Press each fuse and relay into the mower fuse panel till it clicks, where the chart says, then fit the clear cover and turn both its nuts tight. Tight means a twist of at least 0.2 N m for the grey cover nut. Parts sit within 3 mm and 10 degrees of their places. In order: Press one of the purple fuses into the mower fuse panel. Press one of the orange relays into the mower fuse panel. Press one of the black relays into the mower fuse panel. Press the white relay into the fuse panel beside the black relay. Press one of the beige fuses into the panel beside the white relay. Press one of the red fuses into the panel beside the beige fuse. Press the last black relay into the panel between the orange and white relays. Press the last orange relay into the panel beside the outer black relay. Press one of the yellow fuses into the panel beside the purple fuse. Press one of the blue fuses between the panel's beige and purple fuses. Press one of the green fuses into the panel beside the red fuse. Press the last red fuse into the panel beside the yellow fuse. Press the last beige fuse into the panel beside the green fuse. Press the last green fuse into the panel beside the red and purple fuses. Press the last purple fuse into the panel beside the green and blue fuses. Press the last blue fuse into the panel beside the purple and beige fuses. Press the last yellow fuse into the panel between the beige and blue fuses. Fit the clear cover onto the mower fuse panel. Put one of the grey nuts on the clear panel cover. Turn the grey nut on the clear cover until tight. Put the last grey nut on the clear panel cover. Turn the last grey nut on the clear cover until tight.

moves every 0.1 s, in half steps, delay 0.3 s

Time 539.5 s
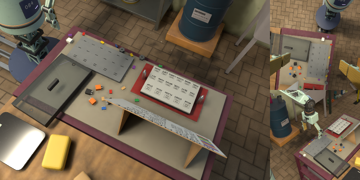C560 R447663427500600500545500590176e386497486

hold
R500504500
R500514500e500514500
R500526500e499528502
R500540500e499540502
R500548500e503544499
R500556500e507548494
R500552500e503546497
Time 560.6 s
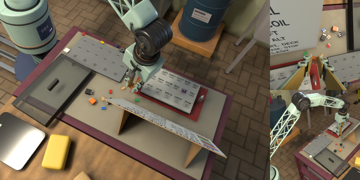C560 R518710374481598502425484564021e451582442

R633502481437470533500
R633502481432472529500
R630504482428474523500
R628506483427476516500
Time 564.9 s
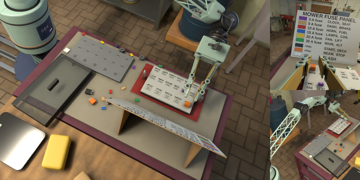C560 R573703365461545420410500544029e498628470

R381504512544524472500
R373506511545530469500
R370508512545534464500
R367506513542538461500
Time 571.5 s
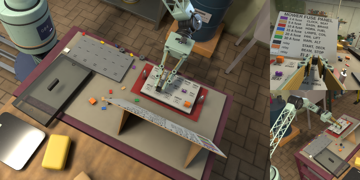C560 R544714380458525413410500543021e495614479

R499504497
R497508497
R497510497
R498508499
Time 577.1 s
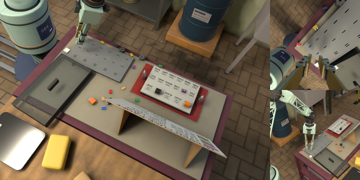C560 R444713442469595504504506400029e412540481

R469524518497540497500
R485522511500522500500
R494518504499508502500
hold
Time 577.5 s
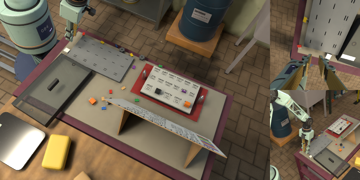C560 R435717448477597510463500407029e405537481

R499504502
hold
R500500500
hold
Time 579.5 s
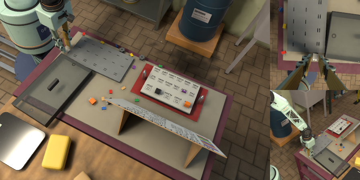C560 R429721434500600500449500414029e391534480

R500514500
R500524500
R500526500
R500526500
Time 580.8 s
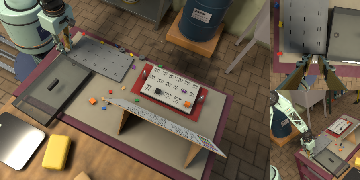C560 R429727434500600500449500414022e395537474

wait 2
R500494500
R500488500
R503478499500498500500
R509474495500492500500
R526480485500480500500
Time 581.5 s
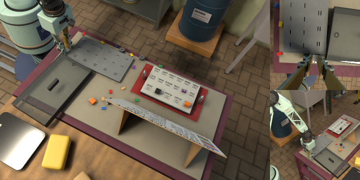C560 R429726434500600500449500414021e395536475

R540490475502470501500
R543502474502468501500
R535508478500472500500
R520512487499484497500
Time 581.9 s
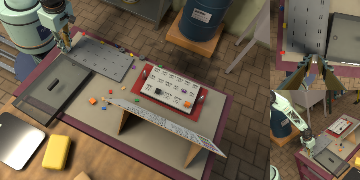C560 R433722432500600500457500410021e395536477

R509510495499494497500
R503506499
R500502500498500499510
R500500500498500499507
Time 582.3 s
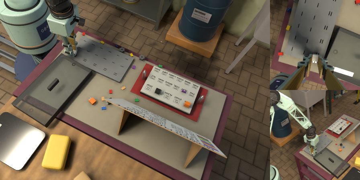C560 R439724428499600501472501404021e399538473

hold
hold
hold
R500494500501500503500
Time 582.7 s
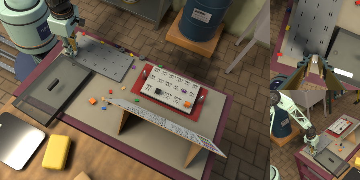C560 R439724428500600500473500404032e399538473

R503484499504500506500
R512472498511498520500
R519466495516498535500
R526472493515498549500
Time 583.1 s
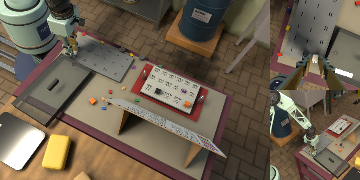C560 R439723428499600500472500404028e399538474

R525480493511500554500
R519494495506500543500
R509502495502500527500
R501502498500500511500
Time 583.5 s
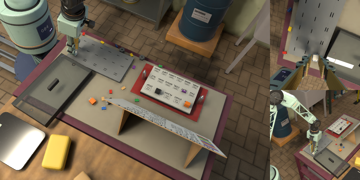C560 R443717427475596509473503404028e413544469

hold
hold
R500502500500500500500
R500502500
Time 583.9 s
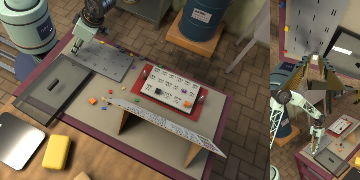C560 R445716426460591511473500404028e421549466

R500508500
R500514500
R500524500502500501500
R500528500
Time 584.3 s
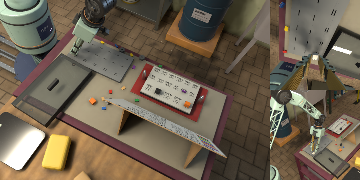C560 R445716426459591511473500404028e421549466

R501526498
R500518500
hold
hold
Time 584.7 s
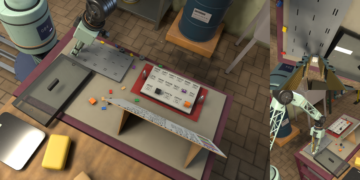C560 R445721426459590512473501404028e425552463

R500504500500500500471
hold
hold
hold
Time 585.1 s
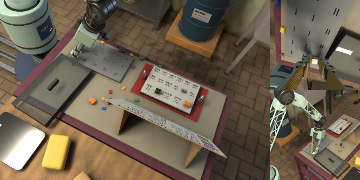C560 R445723426459590512473500404028e425552463

hold
hold
hold
hold
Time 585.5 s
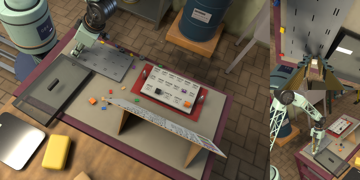C560 R445723426459590512473500404021e425553462

R500490500
R500476500
R502452501501498498500
R507438499503492499500
R518438492506478500500
R532452485509462504500
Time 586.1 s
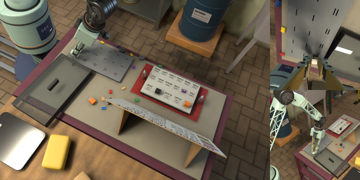C560 R445720426459591512473500404021e422550465

R548472476515444506500
R563486472519430508500
R569498468520420508500
R571500468522418509500
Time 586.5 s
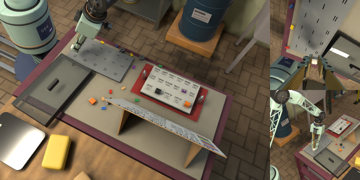C560 R448709424459591509487504401021e420547469

R571500468522418509500
R571500468521420511500
R571500468523420513500
R572500467522420515500
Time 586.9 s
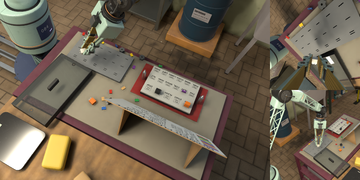C560 R461707418452588499538520410021e431553469

R574500467523420518500
R572500467523422522500
R572500467523422524500
R574500465522422526500
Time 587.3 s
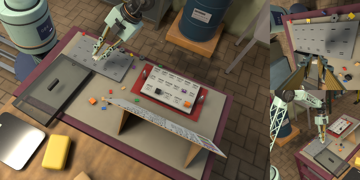C560 R478706410448584484579541455021e445561470

R574498467523424529500
R574500467522426531500
R574500465521426532500
R574500467522426535500
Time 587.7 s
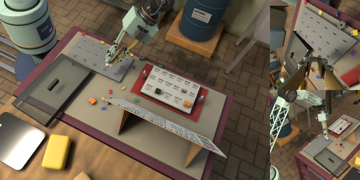C560 R493706404446579470580559509021e456569471

R574498465521426539500
R576500466520430541500
R576498466519430542500
R577500464520430547500
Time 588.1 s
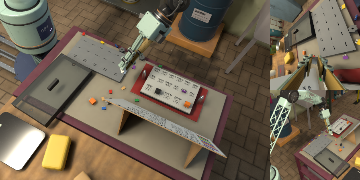C560 R508706397446572457547568556021e466578473

R577498464517432548500
R577500464516434550500
R577498464515436554500
R579498465514438555500
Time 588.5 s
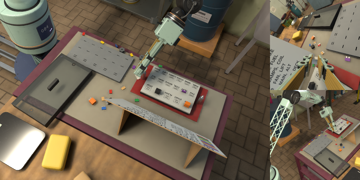C560 R523705389449564443493563577021e475588474

R580500463513440557500
R577502464513442559500
R569510468510448556500
R561520473505456547500
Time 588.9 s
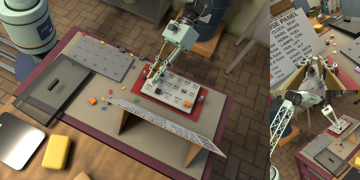C560 R539704382453555431440538570021e484599475

R542536481502468531500
R524544488501480518500
R509538495
R503530499
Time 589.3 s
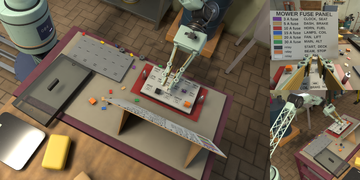C560 R552707376459545421413505548021e491610475

R500514500500500500500
hold
hold
hold
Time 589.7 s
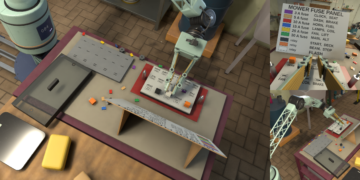C560 R554714375461543418410500543021e493614475

hold
R498504499
R497506497
R497508497
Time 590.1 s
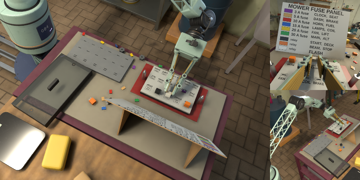C560 R554714375461543419410500543021e493614475

R498508499
R500508500
R502510501
R500518500
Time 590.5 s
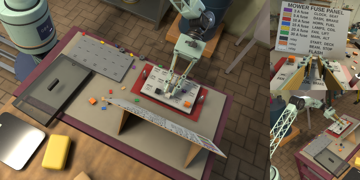C560 R554715374461543419410500543021e494615475

R500524500
R500530500
R501532498
hold
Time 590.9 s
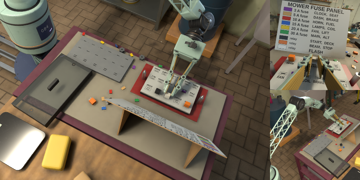C560 R554717374461542418410500543021e494616475

R499528497
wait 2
R499514497
R499504497505500498510
R499502497505500498508
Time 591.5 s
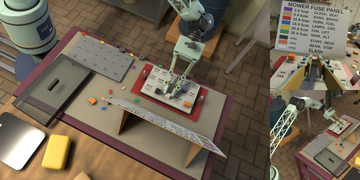C560 R554718374460541418410500543021e495617475

hold
R500500500
R499496502
R500484500
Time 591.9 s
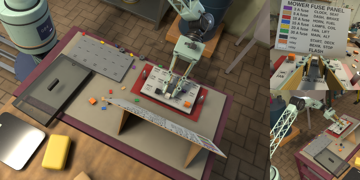C560 R554718374461543419410500543029e494616474

R500466500
R500434500
R500410500
R492396499503502499500
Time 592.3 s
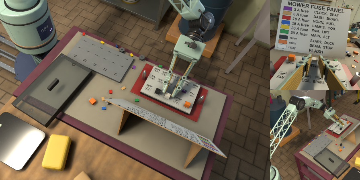C560 R554715374461543419410500543029e493614475

R477400497508506497500
R448422494519516490500
R421452492530524484496
R393482487540532475500
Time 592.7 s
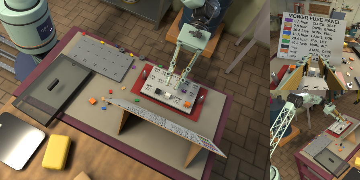C560 R552695374460546420410500544029e487602476

R375500488545538469500
R367508487547544463500
R367512487544546460500
R370510486541546458500
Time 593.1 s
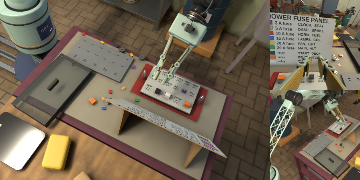C560 R532689372456569442421501561025e470585468

R372508487537546457500
R377508489533546455500
R382508489529548456500
R390518488524546458500
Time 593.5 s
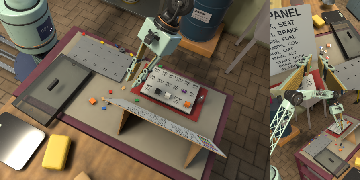C560 R506691370467591475443503582025e445569456

R401532488519542463500
R421558492514532471500
R450584495508520481500
R477600497503510493500
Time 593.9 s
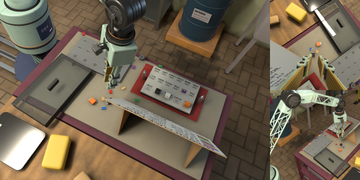C560 R483695368492600496472502596025e420557450

R492600499
R500578500
R501552503
R500524500500500500500
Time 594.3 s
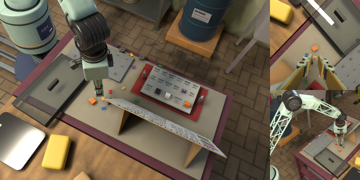C560 R476711367501600500482500598025e416557444

hold
hold
hold
R500502500
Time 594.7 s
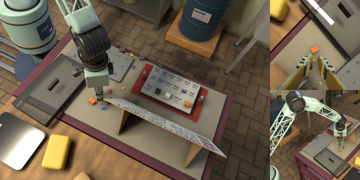C560 R476721367500600500482500598025e420562440

R500508500
R502514501
R502522501
R501528503
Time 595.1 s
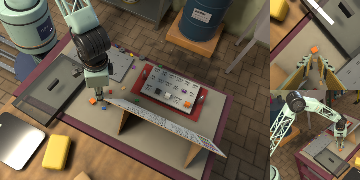C560 R476721367500600500482500598025e420562439

R499526502
R499518502
R500508500
hold
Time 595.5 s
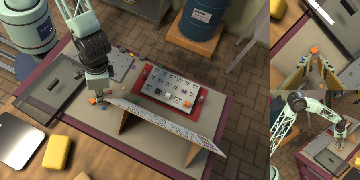C560 R477726368500600500482500598025e421564438

R500502500500498500475
hold
hold
R500502500
hold
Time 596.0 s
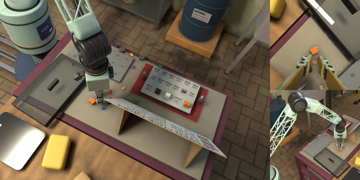C560 R477727368500600500481500598022e422565437

hold
hold
hold
R500488500
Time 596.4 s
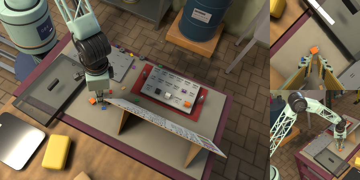C560 R477727368500600500481500598017e422565437

R500472500
R500444500
R502424501499500502500
R513410505500494506500
R531416508500486515500
R558438517498476532500
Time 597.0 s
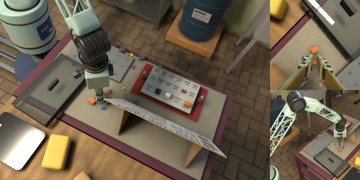C560 R477720367500600500481500598017e419560442

R583460525495466545500
R598480529487462553500
R599490527483462553500
R599494527478462549500
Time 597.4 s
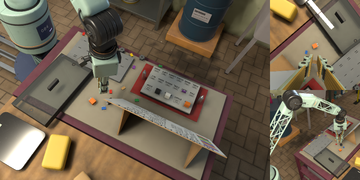C560 R484704370488599498469498595017e428562447

R603494529473462550500
R606494532467460549500
R612496532458458550500
R616494534452458550500
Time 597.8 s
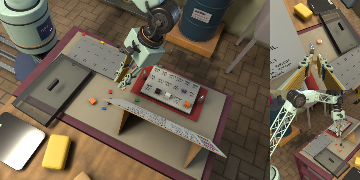C560 R504701375457588481447492584017e456578454

R624492535444456547500
R628492537440456542500
R622498534436456535500
R612508532440458525500
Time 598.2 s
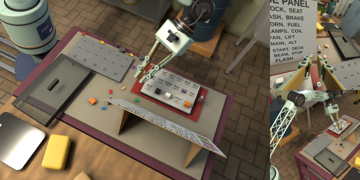C560 R527699382442562447428491569017e482598471

R585532526452466517500
R557556519466476510500
R530574506481486505500
R514578503
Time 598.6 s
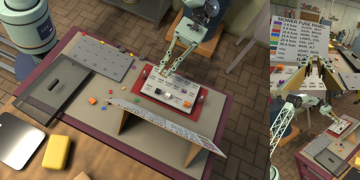C560 R551699388451523416413498550017e498617485

R503560499
R500540500
hold
R500506500
